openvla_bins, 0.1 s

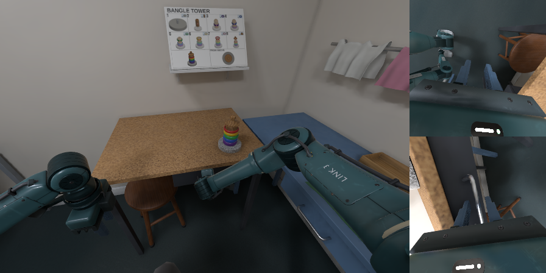R 33 202 720, 15 14 98, 15 97 -17, 34. L -272 241 423, -2 82 57, -21 -56 80, 32. Base. Head -12 35. Camera 1304, 0 -82 -57

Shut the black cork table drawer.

128 128 127 128 128 128 78 128 128 128 128 128 128 107 128 128 128 128 128
